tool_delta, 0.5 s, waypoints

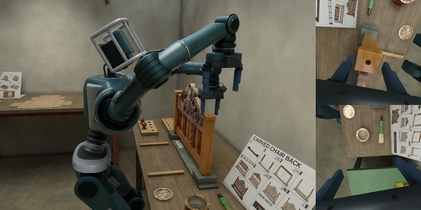R 219 157 795, 0 100 0, 94 0 34, 110. L 257 337 1094, 0 100 0, -98 0 -18, 59. Base. Camera 1419, 1 27 96, 100 -2 0

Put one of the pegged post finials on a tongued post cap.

R500500500 L434547481500500521497 B500500500
